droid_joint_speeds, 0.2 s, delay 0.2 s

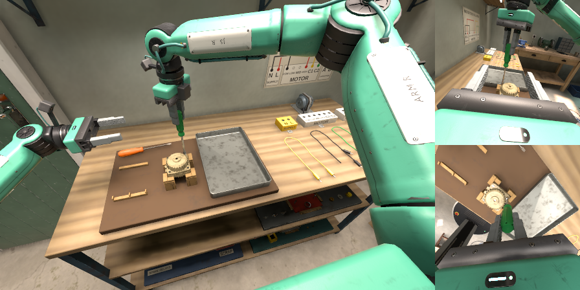R joints 117 16 -109 84 -64 82 11, 615 -23 266, 1 0 -100, 78 -62 0, 21. L joints 52 48 -47 93 148 -58 104, 618 152 259, 0 -100 2, -100 0 0, 75. Torso joints 585. Base. Camera 136 -20 582, 71 -19 -68, -26 -97 0

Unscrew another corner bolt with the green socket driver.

[0.24, -0.07, -0.23, -0.08, 0.29, -0.07, 1.51, 1.00, 0.00, 0.00, 0.00, 0.00, 0.00, 0.00, 0.00, 0.32, 0.001, 0.000, 0.000, 0.00]
